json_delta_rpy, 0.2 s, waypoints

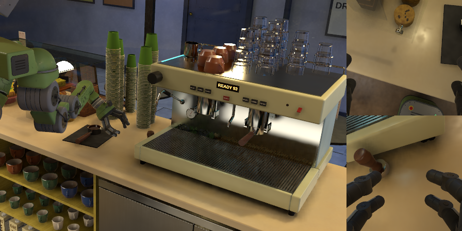R 653 -111 113, 18 -72 -67, -94 6 -32, 55, tips 18 -35 146, 18 35 146, -18 35 146, -18 -35 146. L 488 313 254, 45 12 -88, 26 -96 0, 126, tips 18 74 147, 18 -74 147, -18 -74 147, -18 74 147. Camera -868 -1275 901, 81 47 -35, 52 -85 6

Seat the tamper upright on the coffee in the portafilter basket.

{"right": {"position": {"x": 12.3, "y": -16.7, "z": 5.1}, "rotation": {"roll": -6.1, "pitch": 2.5, "yaw": 6.9}, "grip": 0.44, "thumb": {"thumb_x": 0.0, "thumb_y": -0.2, "thumb_z": 0.0}, "index": {"index_x": 0.0, "index_y": -0.1, "index_z": 0.0}, "middle": {"middle_x": 0.0, "middle_y": -0.1, "middle_z": 0.0}, "ring": {"ring_x": 0.0, "ring_y": 0.1, "ring_z": 0.0}}, "left": {"position": {"x": -0.2, "y": 0.1, "z": 0.0}, "rotation": {"roll": 0.1, "pitch": 0.0, "yaw": 0.0}}}
